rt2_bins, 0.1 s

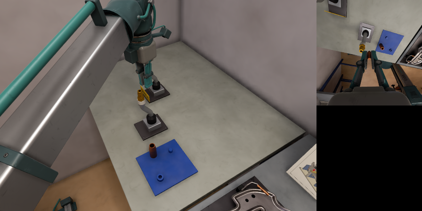R 234 -933 248, 0 0 -100, -98 21 0, 9. Base. Camera -78 -559 623, 42 -57 -71, -84 -53 -7

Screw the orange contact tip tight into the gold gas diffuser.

0 131 129 126 128 128 132 254 128 128 128
